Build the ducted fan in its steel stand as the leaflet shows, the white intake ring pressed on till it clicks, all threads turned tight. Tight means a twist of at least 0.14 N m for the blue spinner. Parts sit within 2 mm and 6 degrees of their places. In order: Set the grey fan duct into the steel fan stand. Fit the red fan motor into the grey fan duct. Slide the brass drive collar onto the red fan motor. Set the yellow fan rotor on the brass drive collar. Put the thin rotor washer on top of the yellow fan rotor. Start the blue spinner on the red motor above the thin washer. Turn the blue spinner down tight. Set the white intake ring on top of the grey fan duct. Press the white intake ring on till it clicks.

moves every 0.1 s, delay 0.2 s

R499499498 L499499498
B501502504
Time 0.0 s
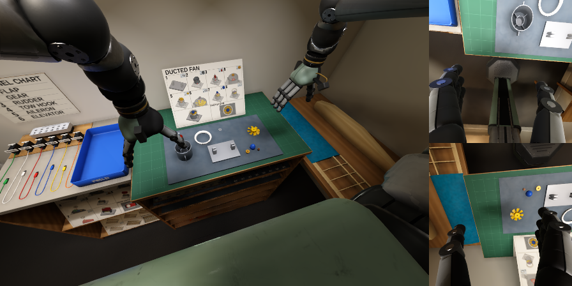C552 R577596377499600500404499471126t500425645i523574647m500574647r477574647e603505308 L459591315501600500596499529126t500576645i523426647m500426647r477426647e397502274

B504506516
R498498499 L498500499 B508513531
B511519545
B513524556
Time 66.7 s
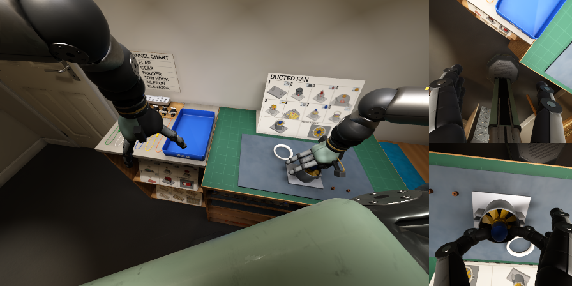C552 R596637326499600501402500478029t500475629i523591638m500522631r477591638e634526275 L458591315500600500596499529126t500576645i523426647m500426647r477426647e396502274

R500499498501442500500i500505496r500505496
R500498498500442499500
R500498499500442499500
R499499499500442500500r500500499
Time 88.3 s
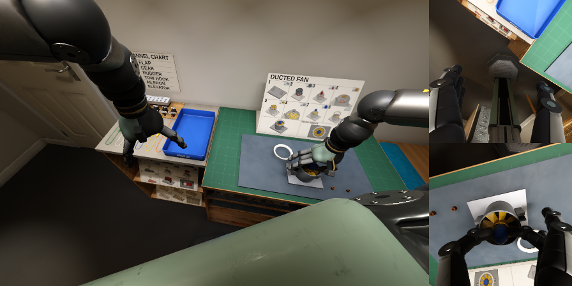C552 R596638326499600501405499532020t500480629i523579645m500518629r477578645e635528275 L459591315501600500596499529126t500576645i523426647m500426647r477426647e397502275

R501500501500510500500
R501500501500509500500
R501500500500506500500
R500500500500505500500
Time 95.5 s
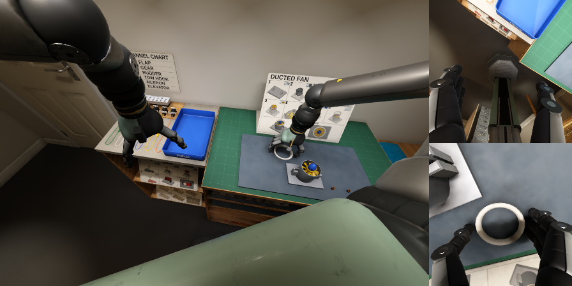C552 R582651356500600500410500544098t500441645i523557647m500557647r477557647e617530311 L459591315500600500596499529126t500576645i523426647m500426647r477426647e397502274

Rt500510500i500492500m500492500r500492500
Rt500511500i500489500m500489500r500489500
Ri500489500m500489500r500489500
Rt500494500i500489500m500501500r500488500
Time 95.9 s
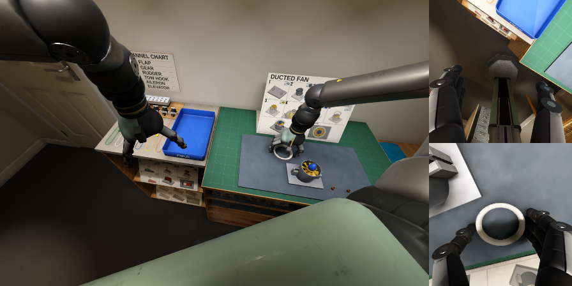C552 R582651356500600500410500544085t500449645i523550647m500551647r477550647e617530311 L459591315501600500596499529126t500576645i523426647m500426647r477426647e397502274

Rt500498501i500501500m500498500r500501500
Rt500507501i500501500m500496500r500501500
Rt500518500i500497500m500492500r500499500
Rt500520499i500491499m500488500r500490499
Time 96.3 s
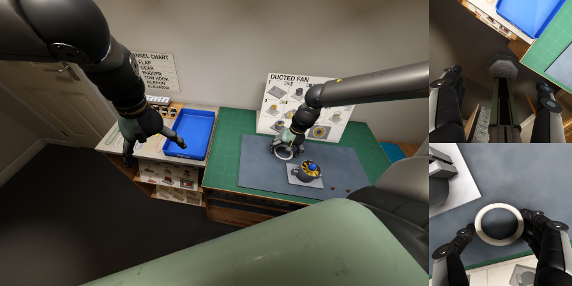C552 R582651356500600500410500544086t500446645i523545647m500550647r477545647e617530311 L459591315501600500596499529126t500576645i523426647m500426647r477426647e397502274

Ri500490499m500486499r500489499
Ri500490499m500484499r500488499
Rt500517499
Ri500492500m500486500r500491500
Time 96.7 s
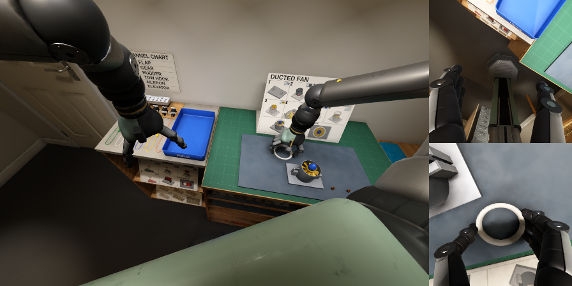C552 R582651356500600500410500544082t500449645i523543646m500549646r477544646e617530311 L459591315501600500596499529126t500576645i523426647m500426647r477426647e397502274

Rm500487500
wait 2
R500489499
R500477498
R502463493
R505453486
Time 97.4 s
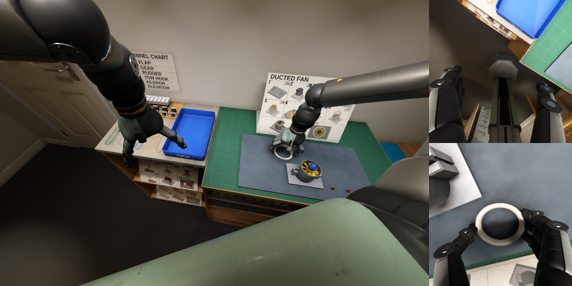C552 R582648356499600500410500544082t500449645i523543647m500549646r477543647e618529308 L459591315501600500596499529126t500576645i523426647m500426647r477426647e397502274

R508456480e522499468
R511464476500500500500
R512471474
R512477473e512497472
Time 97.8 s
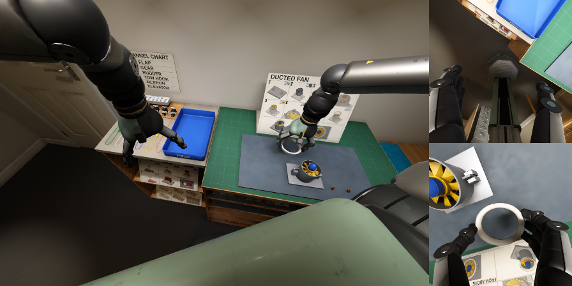C552 R585631350499600501410499544082t500449645i523543647m500549646r477543647e628528294 L459591315501600500596499529126t500576645i523426647m500426647r477426647e397502274

R512484471e504479472
R513487470e497466471
R514491468e496467469
R515500465e498477469
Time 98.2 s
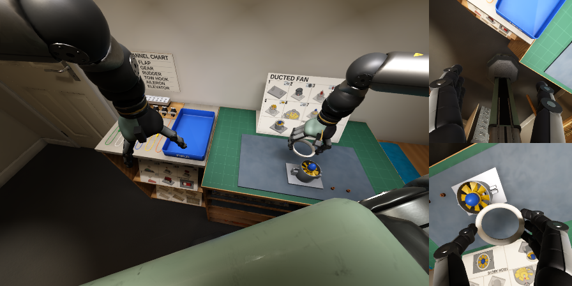C552 R590622338499600501410499544082t500449645i523543647m500549646r477543647e630521280 L458591315501600500596499529126t500576645i523426647m500426647r477426647e396502274

R513511470
R508521484
R502523495
R499518499
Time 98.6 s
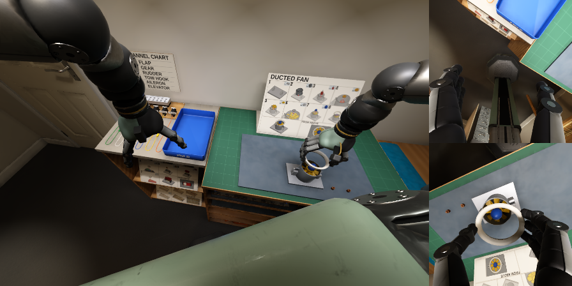C552 R596625326499600501410499544082t500449645i523543647m500549646r477543647e631516272 L459591315501600500596499529126t500576645i523426647m500426647r477426647e397502275

R499510499
hold
R499499498
hold
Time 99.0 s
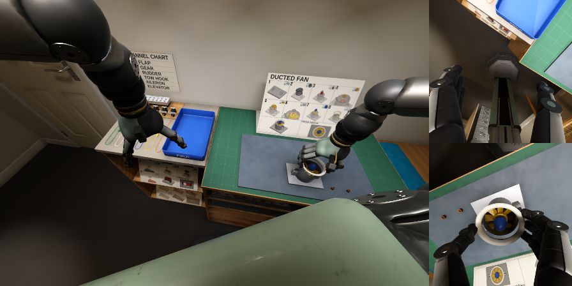C552 R596632326499600500410499544082t500449645i523543647m500549646r477543647e632519273 L458591315500600500596500529126t500576645i523426647m500426647r477426647e396502274

hold
hold
hold
R499500499
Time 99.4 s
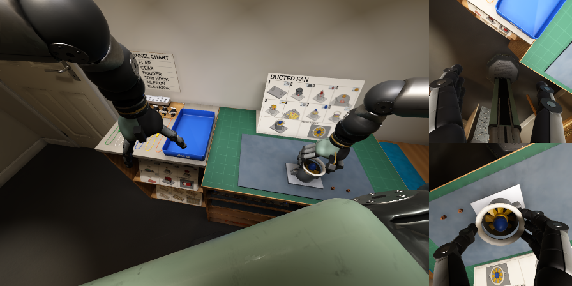C552 R596632326499600500410499544082t500449645i523543647m500549646r477543647e632519274 L458591315501600500596499529126t500576645i523426647m500426647r477426647e397502275

hold
R500499499
hold
hold
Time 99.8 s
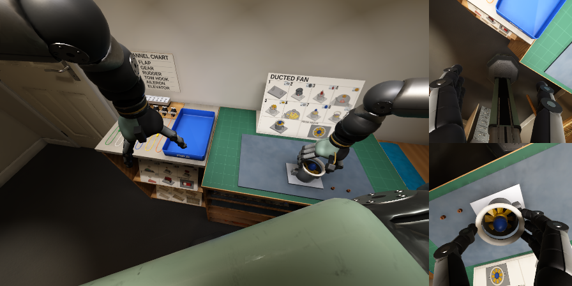C552 R596632326499600500410499544082t500449645i523543647m500549646r477543647e632520274 L458591315501600500596499529126t500576645i523426647m500426647r477426647e397502274

hold
R501499497502500504500
R502500496504500508500
R502501496504500506500
R500502497
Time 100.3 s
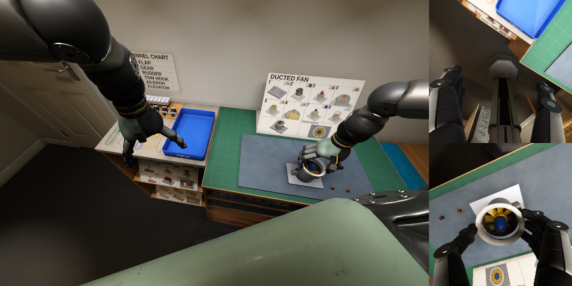C552 R596632325493600503410493543082t500449645i523543647m500549646r477543647e632518269 L458591315501600500596499529126t500576645i523426647m500426647r477426647e397502274

R498502500500500501500
R497501501
R497500500499500498500
R497500499499500496500
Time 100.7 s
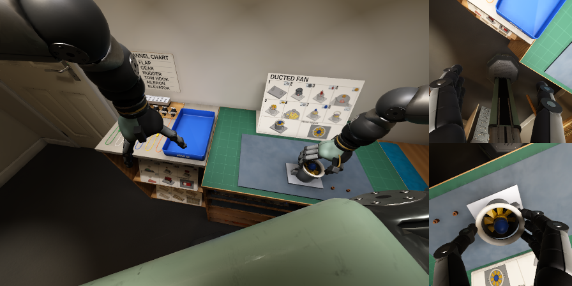C552 R596633326491599504411490543082t500449645i523543647m500549646r477543647e632518269 L458591315501600500596499529126t500576645i523426647m500426647r477426647e397502275

R497500500498500495500
R497501500497500494500
R499502499
R501502498
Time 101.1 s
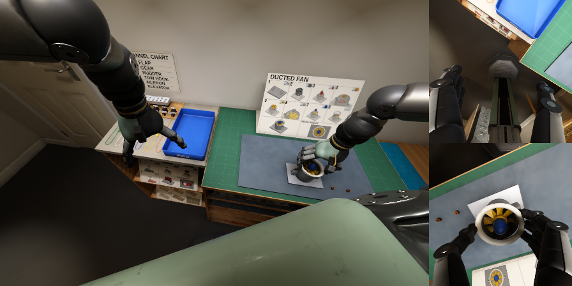C552 R595634326498600501410498544082t500449645i523543647m500549646r477543647e632521274 L458591315500600500596499529126t500576645i523426647m500426647r477426647e396502275

hold
hold
hold
hold
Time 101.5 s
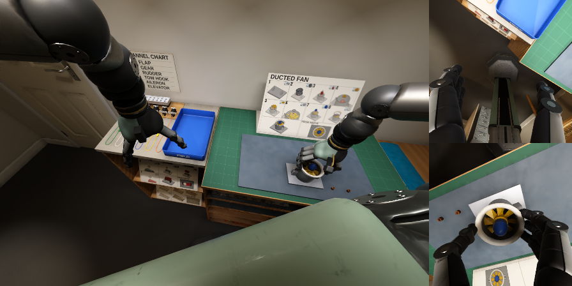C552 R596635326499600500410499544082t500449645i523543647m500549646r477543647e633522275 L458591315501600500596499529126t500576645i523426647m500426647r477426647e397502275

Rt500515499i500494499m500489500r500493499
Rt500506500i500498500m500496500r500497500
Rt500499500i500501500m500501500r500501500
hold
Rt500499500i500501500r500501500
Rt500499500m500501500
Rt500497500i500503500m500502500r500502500
Rt500495500i500507500m500505500r500507500
Rt500497500i500509500r500509500
Rt500499500i500506500m500502500r500506500
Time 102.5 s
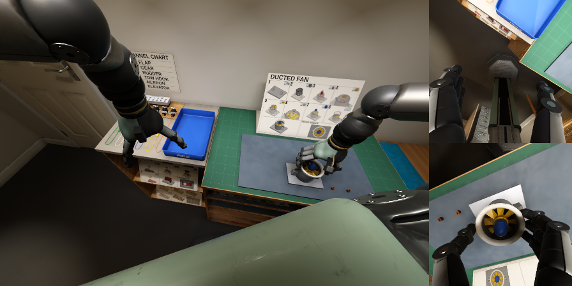C552 R596635326499600500410499544088t500446645i523546647m500552646r477546647e632522275 L458591315501600500596499529126t500576645i523426647m500426647r477426647e397502274

Rt500502500m500499500r500502500
Rm500498500
R499498499m500498500
R499493499501500501500
R499488499502500503500
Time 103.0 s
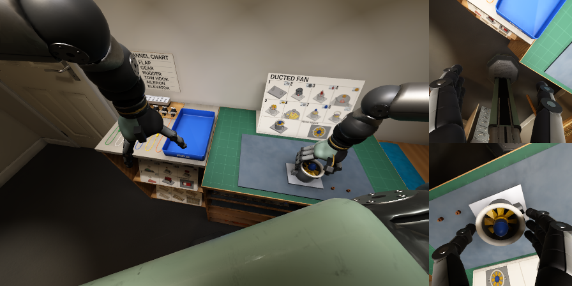C552 R596635326499600500410499544090t500446645i523553647m500554646r477553647e632522275 L458591315501600500596499529126t500576645i523426647m500426647r477426647e397502274

R500490499
hold
hold
R499499500t500501500i500499500m500498500r500499500
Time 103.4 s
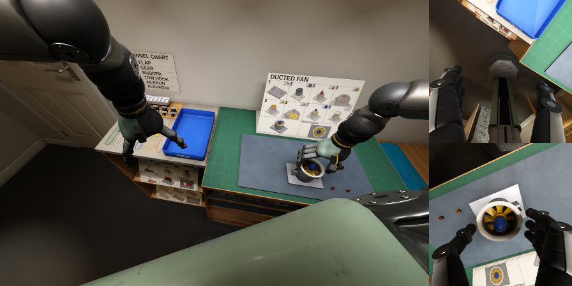C552 R596631326496600502410496544090t500446645i523553647m500553646r477553647e632519272 L458591315501600500596499529126t500576645i523426647m500426647r477426647e397502275

Rt500504500i500496500m500494500r500496500
Rt500508500i500492500m500491500r500492500
Rt500510500i500490500m500494500r500490500
Ri500495500m500495500r500495500
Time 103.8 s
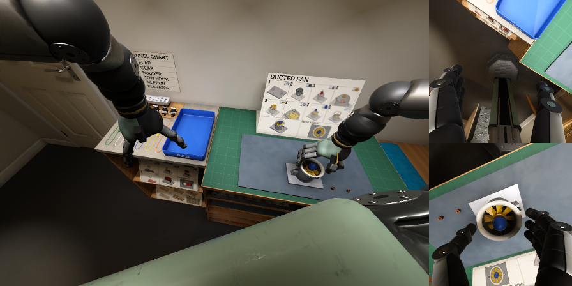C552 R596631326496600502410496544085t500447645i523551647m500550646r477551647e632519271 L458591315500600500596499529126t500576645i523426647m500426647r477426647e396502274

Rt500501500i500496500m500496500r500496500
Rt500499500
Rt500501500r500498500
Rt500503500
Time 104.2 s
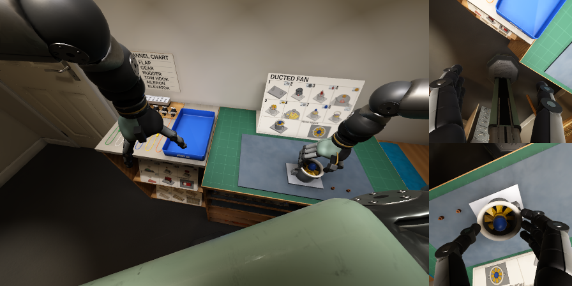C552 R596631326496600502410496544072t500454645i523543647m500543646r477544647e632519272 L458591315501600500596499529126t500576645i523426647m500426647r477426647e397502275

Ri500497500m500497500r500497500
Rt500509500i500494500m500494500r500494500
R500502498t500501500i500500499m500500501r500499500
R500505498i500502500m500502500r500501500
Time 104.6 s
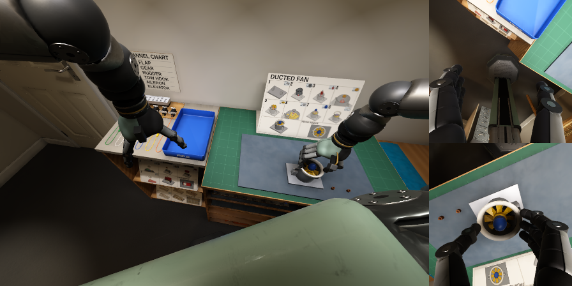C552 R596631326496600502410496544068t500455645i523541647m500541646r477542647e632519272 L458591315501600500596499529126t500576645i523426647m500426647r477426647e397502274

R499506499t500498500i500503500r500503500
R499509499t500498500
R499512498t500498500m500504501
R500514498m500505502
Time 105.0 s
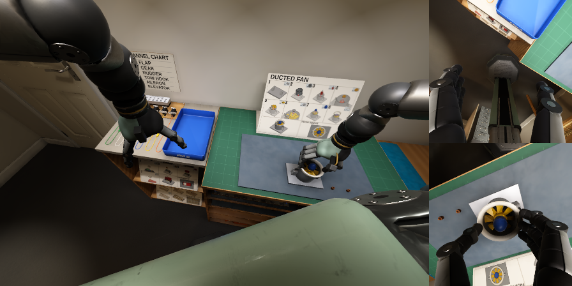C552 R596632326497600502410496544064t500458645i523542647m500539646r477541647e633519273 L459591315501600500596499529126t500576645i523426647m500426647r477426647e397502275

Rt500498501m500506502
R500513498
Rm500507503
Rt500497502m500508503
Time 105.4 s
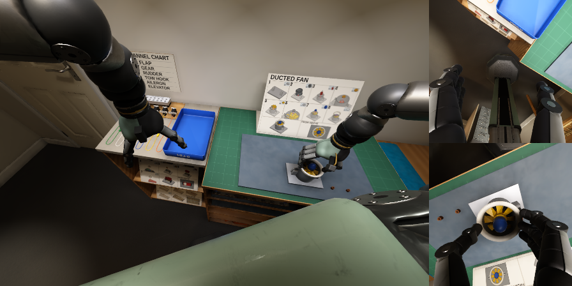C552 R596632327497600503410496544064t500457644i523542647m500539645r477542647e633520273 L459591316501600500596499529126t500576645i523426647m500426647r477426647e397502276

R500512498
R500506498m500509503
R499498499t500496502m500510503
R499485499t500492501i500504500m500515502r500504500
R498471497t500488500i500508500m500512500r500508500
R490455488500500499500t500489499i500511500m500506498r500511500
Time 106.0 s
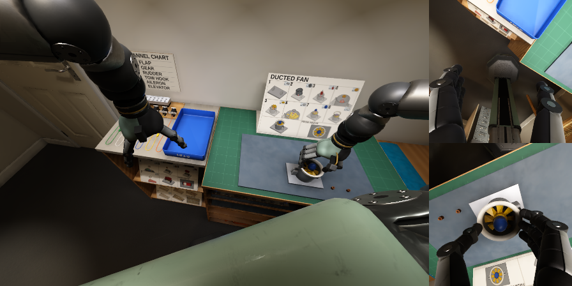C552 R596631326496600502410496544073t500456646i523542647m500546648r477542647e632518271 L458591315500600500596499529126t500576645i523426647m500426647r477426647e397502275

R481446480499500498500t500490499i500512500m500505498r500512500
R483459481t500490499i500512500m500506499r500512500
R488477487t500490500i500511500m500509500r500511500
R491487491m500507500
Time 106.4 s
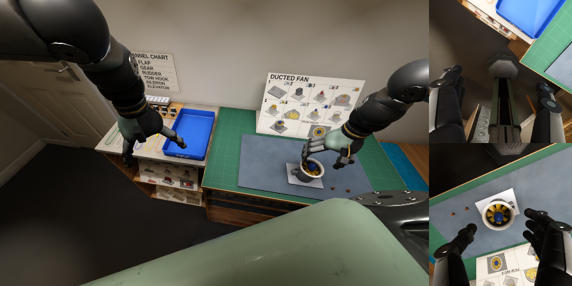C552 R591612321498600502410498544093t500444645i523554647m500555647r477554647e627508261 L458591315501600500596499529126t500576645i523426647m500426647r477426647e397502275

R492489492t500495500
R493490491e507510496
R494492492e526547506
R497496496e526552512
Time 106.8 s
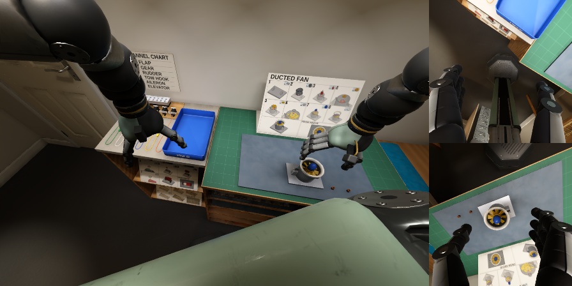C552 R588606317498600501410498544109t500436645i523562647m500563647r477562647e628508257 L459591315500600500596500529126t500576645i523426647m500426647r477426647e397502274

R499499499
R499500499499500499500
hold
hold
